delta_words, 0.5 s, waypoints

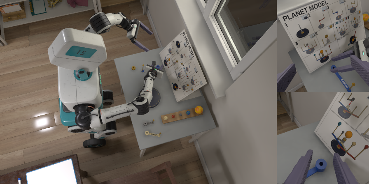R 190 1592 819, 31 64 70, 91 0 -41, 48. L 103 1380 887, 72 68 -17, -20 -4 -98, 128. Base. Camera 1646, 2 93 35, 100 -3 0

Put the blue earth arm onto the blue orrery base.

R down 30 away 1 tipaway 0 close 6 L right 0
